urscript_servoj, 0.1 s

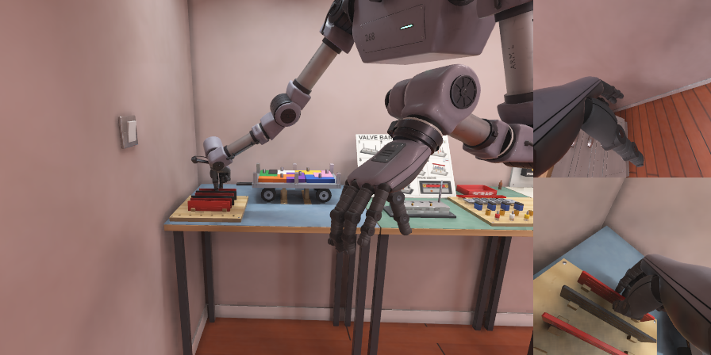R joints 21 26 33 -13 -65 109, 371 -643 35, 0 0 -100, -41 -91 0, 13, tips 15 33 124, 22 61 125, 5 60 125, -11 40 66, -27 37 59. L joints -22 7 134 1 -76 0, 340 301 222, -1 9 -100, -100 4 2, 96, tips 15 12 123, 26 -105 124, 5 -106 125, -16 -106 122, -40 -102 103. Torso joints 649. Base. Camera 636 643 415, -35 -91 -24, -93 36 0
servoj([0.3648, 0.4472, 0.5762, -0.2315, -1.1417, 1.8988]) # right
rq_move(222) # right
set_thumb([0.015, 0.033, 0.124]) # right
set_index([0.022, 0.061, 0.125]) # right
set_middle([0.005, 0.060, 0.125]) # right
set_ring([-0.011, 0.040, 0.066]) # right
set_little([-0.027, 0.037, 0.059]) # right
servoj([-0.3882, 0.1143, 2.3426, 0.0128, -1.3234, 0.0052]) # left
rq_move(0) # left
set_thumb([0.015, 0.012, 0.123]) # left
set_index([0.026, -0.105, 0.124]) # left
set_middle([0.005, -0.106, 0.125]) # left
set_ring([-0.016, -0.106, 0.122]) # left
set_little([-0.040, -0.102, 0.103]) # left
set_torso([0.649])
set_base([0.000, 0.000, 0.0000])

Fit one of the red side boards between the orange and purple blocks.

servoj([0.3639, 0.4469, 0.5768, -0.2318, -1.1416, 1.8994]) # right
rq_move(246) # right
set_thumb([0.015, 0.038, 0.124]) # right
set_index([0.022, 0.056, 0.125]) # right
set_middle([0.005, 0.056, 0.125]) # right
set_little([-0.027, 0.037, 0.060]) # right
set_base([0.000, 0.000, -0.0002])
